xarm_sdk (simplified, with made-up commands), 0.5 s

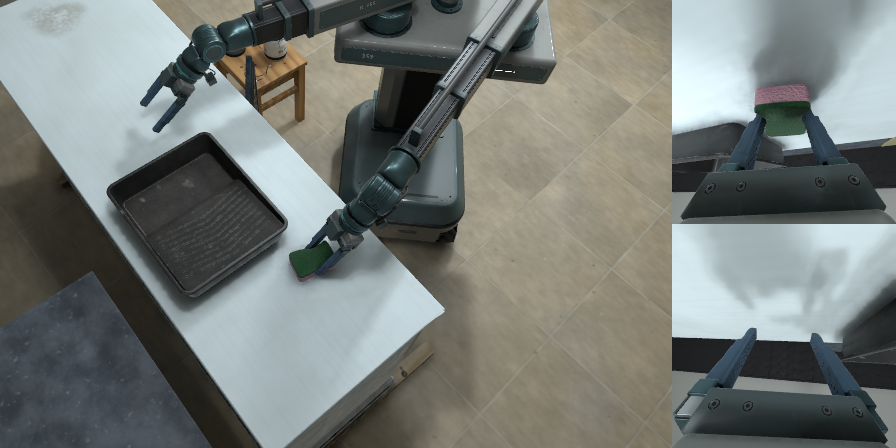R 424 -732 856, 41 -62 -67, 83 55 0, 80. L 752 -286 819, 28 -49 -82, 86 50 -1, 51. Camera 1248 -258 1921, -47 1 -88, -9 99 6
right.set_servo_cartesian([424.2, -732.0, 856.5, -180.0, 48.2, 123.7])
right.set_gripper_position(850)
left.set_servo_cartesian([752.0, -286.0, 818.9, -179.6, 34.5, 120.4])
left.set_gripper_position(541)

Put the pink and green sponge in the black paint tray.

right.set_servo_cartesian([424.4, -732.6, 855.9, -180.0, 48.2, 123.7])
left.set_servo_cartesian([763.9, -312.5, 818.1, -179.5, 34.3, 120.4])
left.set_gripper_position(521)
